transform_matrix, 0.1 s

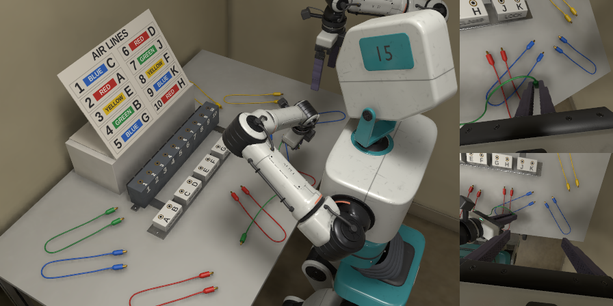R 306 -317 304, 0 0 -100, 0 -100 0, 128. L 321 -201 88, 16 -41 -90, -22 -90 37, 13. Base. Camera -19 857 1173, 34 -60 -72, -87 -50 1
right matrix: 1.000 -0.002 0.000 0.306 -0.002 -1.000 -0.001 -0.317 0.000 0.001 -1.000 0.304; gripper: 0.128
left matrix: 0.961 -0.221 0.165 0.321 -0.137 -0.901 -0.413 -0.201 0.240 0.374 -0.896 0.088; gripper: 0.013
base: 0.000 0.000 0.000

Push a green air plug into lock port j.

right matrix: 1.000 -0.002 0.001 0.306 -0.002 -1.000 0.000 -0.316 0.001 0.000 -1.000 0.304
left matrix: 0.902 -0.325 0.285 0.379 -0.198 -0.896 -0.397 -0.212 0.385 0.301 -0.872 0.102; gripper: 0.000
